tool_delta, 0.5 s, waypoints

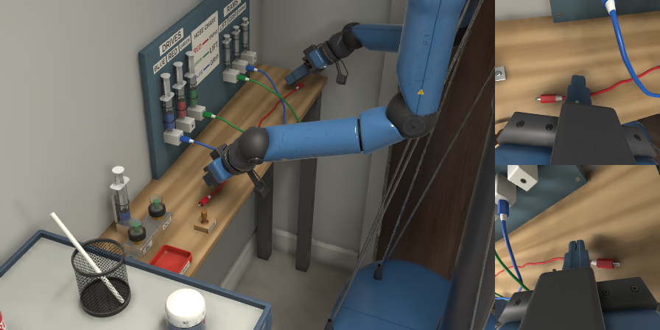R 121 938 1710, -78 63 2, 37 44 82, 0. L -93 939 1232, -47 75 47, 70 0 71, 0. Base. Camera 976, 0 59 81, 100 1 0

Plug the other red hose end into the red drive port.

R517493489465507525532 L510491486539499454535 B500500500
